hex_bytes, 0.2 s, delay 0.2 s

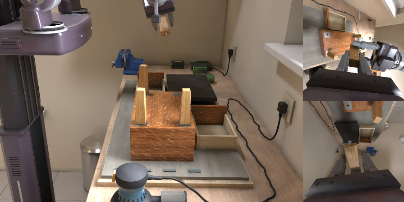R 43 170 1104, 20 72 66, -97 26 0, 48. L 35 141 1137, 19 71 -68, -17 -66 -73, 28. Base. Camera 589, 0 39 92, 100 -1 0

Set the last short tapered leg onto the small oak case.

88983F6287D88678547E17FC7FB7FF800800800FEB800800800
